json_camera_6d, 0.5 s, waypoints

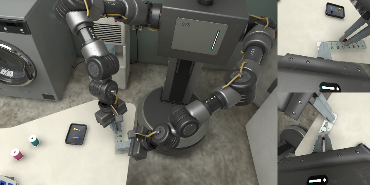R -87 145 870, 14 76 64, -72 52 -45, 9. L -70 208 845, -76 30 57, 16 -77 62, 0. Camera 812, 3 -63 -78
{"right": {"position": [-0.087, 0.145, 0.870], "rotation": [0.674, 0.395, -0.624, -0.724, 0.519, -0.454], "gripper": 0.009}, "left": {"position": [-0.070, 0.208, 0.845], "rotation": [-0.627, -0.568, -0.533, 0.164, -0.765, 0.623], "gripper": 0.000}}

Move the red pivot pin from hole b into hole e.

{"right": {"position": [-0.093, 0.107, 0.902], "rotation": [0.674, 0.400, -0.621, -0.724, 0.523, -0.449], "gripper": 0.000}, "left": {"position": [-0.069, 0.210, 0.848], "rotation": [-0.634, -0.564, -0.530, 0.164, -0.767, 0.621], "gripper": 0.000}}
